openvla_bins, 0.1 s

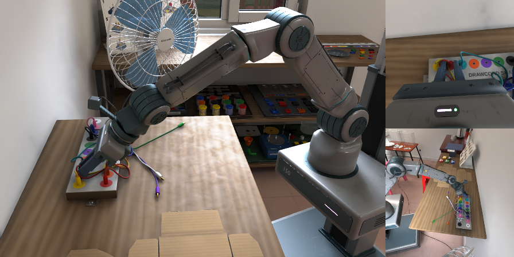R -251 91 829, -72 63 29, -10 -51 86, 19. Camera 545, 2 -87 -50

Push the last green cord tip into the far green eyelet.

130 125 127 128 128 128 55
